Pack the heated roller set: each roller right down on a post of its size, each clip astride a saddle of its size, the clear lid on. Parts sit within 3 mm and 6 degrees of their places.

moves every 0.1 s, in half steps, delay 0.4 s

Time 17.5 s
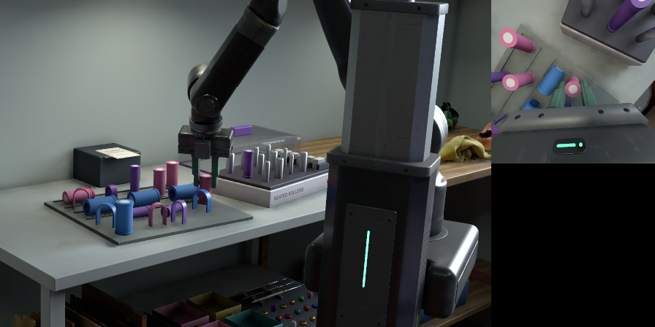C513 R481613677503597526599500488028e519477634

R579432535
R579434535
R577440535502502498500
R562460529500502498500
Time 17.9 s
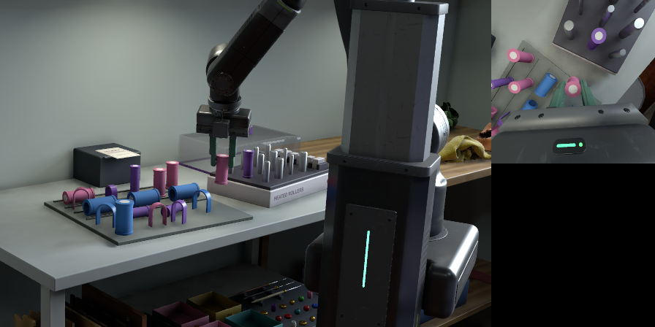C513 R493599683501597526599502490028e538467633

R541484519499502496500
R521504510
R508512503
R502510500
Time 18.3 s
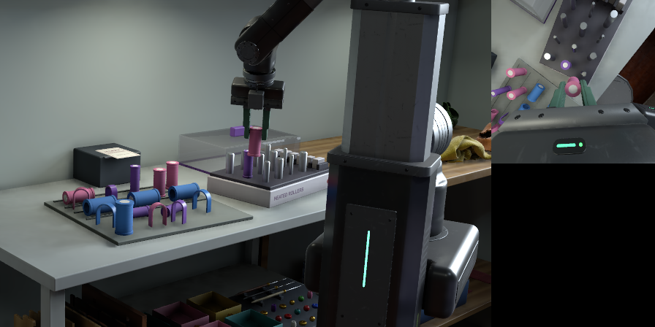C513 R510585691501596527599502489028e554462630

hold
hold
hold
R502510498
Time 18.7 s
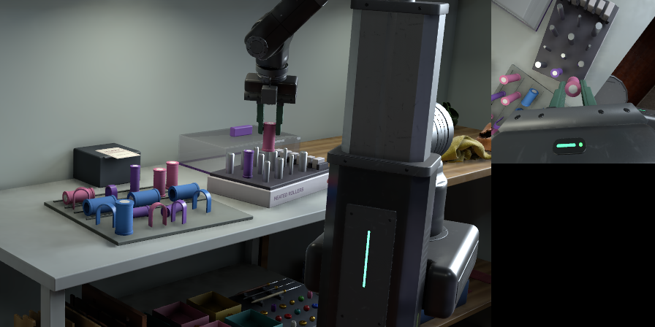C513 R514586693503597526599500489028e553462631

R503522496
R502526498
R502524498
R502526500
R502530500
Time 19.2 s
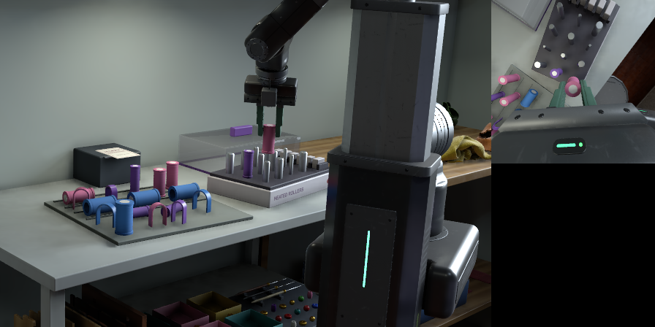C513 R514588692503597526599500489028e551463632

R502538498500500500500
R502542498
R502536498
R504528499500500500510
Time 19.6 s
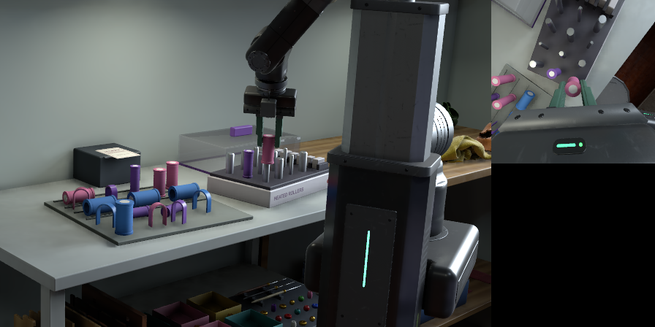C513 R514594692503596526599500489028e547465635

R504516499
hold
hold
hold
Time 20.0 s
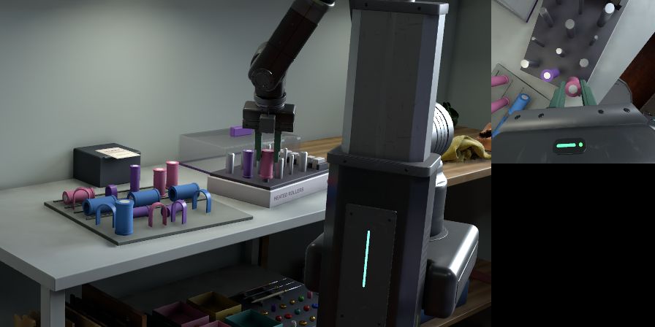C513 R514603692503596526599500489028e541468640

hold
R500474500
R500446500
R496422499502500502503
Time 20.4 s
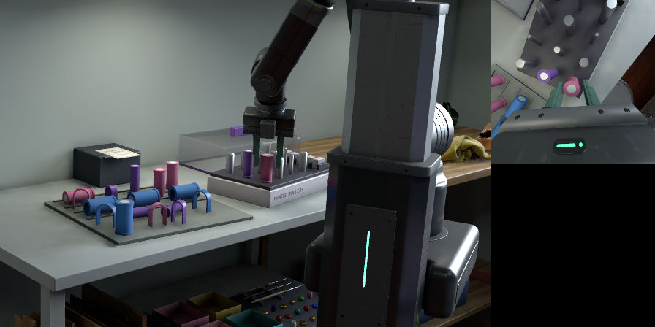C513 R514604692503596526599500489038e540468640

R488416502503500505500
R460446510503498505500
R431484515501498504500
R412510518500498500500
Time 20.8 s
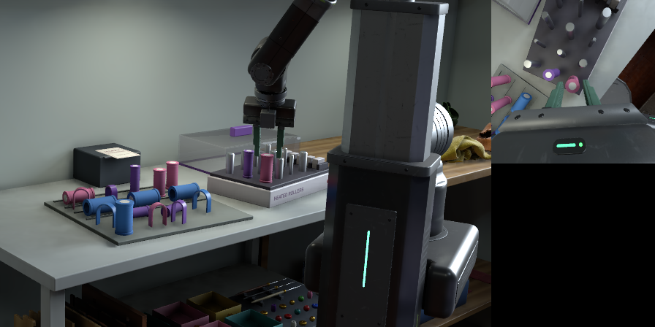C513 R513594692502596527599501489038e548464634

R408522519498498498500
R408528519498500498500
R408528519498500498500
R406526517498500500500
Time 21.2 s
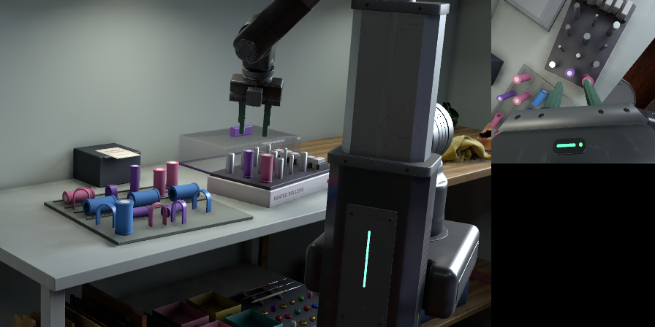C513 R500588695500596528599503490041e545465634

R406526517
R410528517500502500500
R418530517
R445530511500502500500
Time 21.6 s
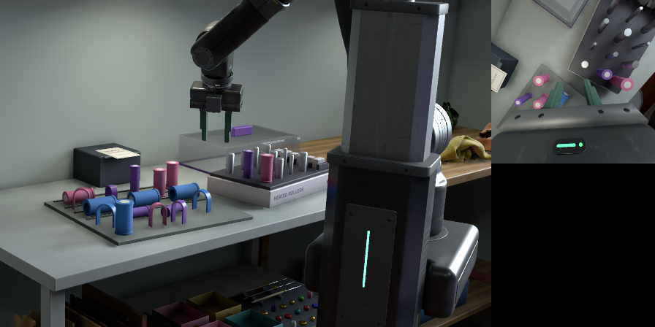C513 R479594699502596527600501490041e528474640

R475528504
R492524501
R500518502
R502508500498500500500
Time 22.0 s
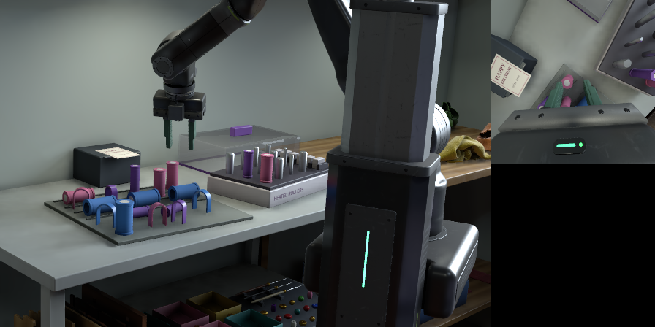C513 R461601702503596526599500489041e514484644

hold
hold
hold
hold
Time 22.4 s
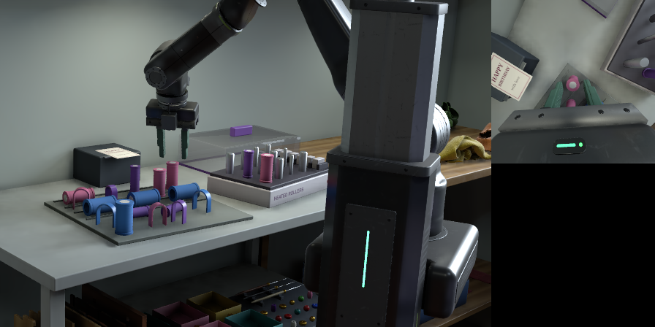C513 R460605703503597526599500489041e512486645

R504518501
R504536501502500502500
R502542500
R500534498
R502520498
hold
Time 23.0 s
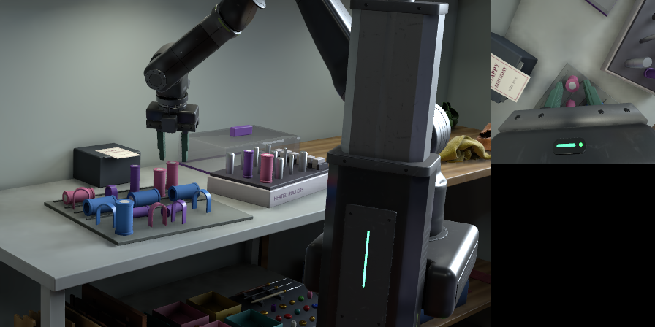C513 R460609703503597526599500489041e510488646

R502498500
R502498500500500500460
hold
hold
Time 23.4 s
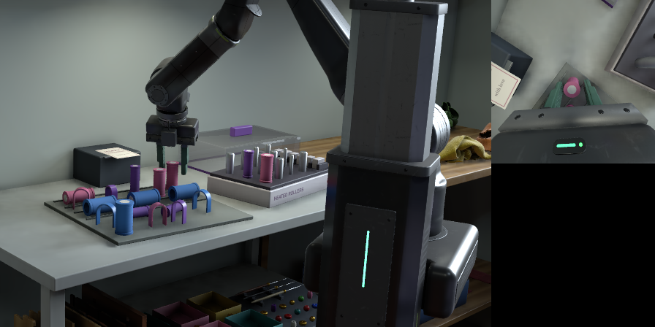C513 R460614703502596526599501489041e508490647

hold
hold
hold
hold
hold
